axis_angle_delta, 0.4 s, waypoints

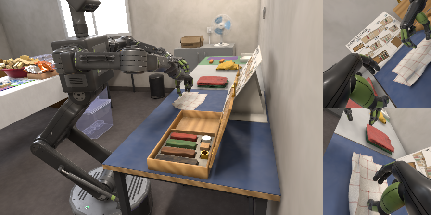R 501 85 60, 7 14 -99, 59 79 15, 42, tips 15 18 124, 24 75 125, 7 76 125, -10 40 66, -21 40 59. L 485 307 109, 42 -28 -86, -67 54 -51, 60, tips 15 -9 124, 24 -85 125, 6 -84 125, -10 -40 66, -21 -39 60. Base. Camera 563 -1076 446, -15 91 -37, 99 13 -9

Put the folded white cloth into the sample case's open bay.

right position: 2.5 1.7 -1.8; rotation: -0.37 0.12 0.92 19.5; gripper: 4.3; thumb: 0.0 0.0 0.0; index: 0.0 0.1 0.0; ring: 0.0 0.0 0.0; little: 0.0 0.0 0.0
left position: 0.0 0.0 0.0; gripper: 6.0; thumb: 0.0 0.0 0.0; index: 0.0 0.0 0.0; middle: 0.0 0.0 0.0; ring: 0.0 0.0 0.0; little: 0.0 0.0 0.0
base: 0.0 0.0 0.0
